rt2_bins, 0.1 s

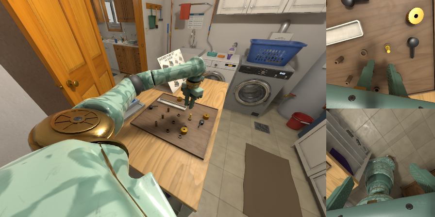R 432 -115 260, 0 0 -100, 0 -100 0, 110. L 526 387 117, -1 1 -100, -5 -100 -1, 26. Base. Head 55 39. Camera 129 70 490, 45 63 -63, 82 -57 0

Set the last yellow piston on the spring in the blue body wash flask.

0 128 128 128 128 128 128 0 131 125 120 128 128 127 194 128 128 128 128 128
